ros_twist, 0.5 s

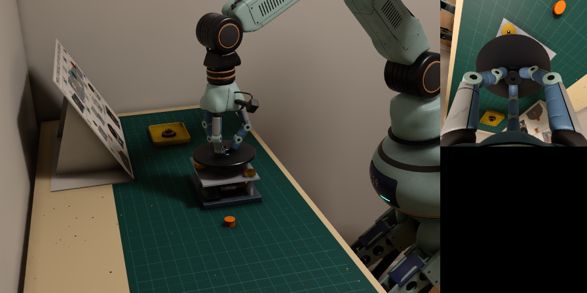R 509 154 111, -1 0 -100, 100 0 -1, 25, tips 0 -21 146, 17 10 145, -19 10 146. Base. Camera 779 1306 621, -20 -90 -40, -97 23 -3

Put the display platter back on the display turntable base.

twist: {linear: {x: 0.000, y: 0.000, z: -0.027}, angular: {x: 0.00, y: 0.00, z: 0.00}}
gripper: {position: 0.011}
thumb: {thumb_x: 0.000, thumb_y: -0.019, thumb_z: 0.011}
index: {index_x: 0.022, index_y: 0.013, index_z: 0.016}
middle: {middle_x: -0.023, middle_y: 0.015, middle_z: 0.016}
cmd_vel: {linear: {x: 0.000, y: 0.000}, angular: {z: 0.000}}
